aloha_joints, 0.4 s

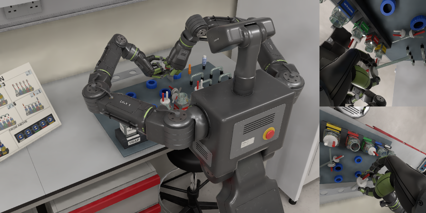R joints 102 20 -71 111 86 -90 -67, 436 6 287, 82 0 -57, -49 50 -71, 50, tips 15 15 124, 24 79 125, 6 79 125, -10 40 66, -21 39 60. L joints 88 30 -78 73 138 -86 150, 492 7 249, -8 -99 -12, 57 -14 81, 27, tips 16 -25 124, 23 -68 126, 6 -66 125, -10 -42 58, -22 -41 52. Torso joints 460. Base. Camera -669 663 1038, 70 -38 -60, -49 -87 -2
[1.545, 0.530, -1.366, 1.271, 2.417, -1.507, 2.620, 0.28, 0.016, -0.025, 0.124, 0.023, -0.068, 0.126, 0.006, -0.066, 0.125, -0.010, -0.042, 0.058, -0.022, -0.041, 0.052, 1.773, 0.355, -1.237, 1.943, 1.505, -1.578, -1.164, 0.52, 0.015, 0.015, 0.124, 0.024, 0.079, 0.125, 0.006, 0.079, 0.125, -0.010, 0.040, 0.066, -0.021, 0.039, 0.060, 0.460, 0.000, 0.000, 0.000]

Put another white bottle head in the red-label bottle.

[1.545, 0.530, -1.366, 1.270, 2.416, -1.507, 2.619, 0.12, 0.016, -0.030, 0.123, 0.023, -0.064, 0.125, 0.006, -0.064, 0.125, -0.010, -0.042, 0.058, -0.022, -0.041, 0.052, 1.777, 0.329, -1.346, 2.063, 1.252, -1.568, -0.981, 0.26, 0.015, 0.028, 0.124, 0.024, 0.066, 0.125, 0.006, 0.066, 0.125, -0.010, 0.040, 0.066, -0.021, 0.039, 0.060, 0.460, 0.000, 0.000, 0.000]
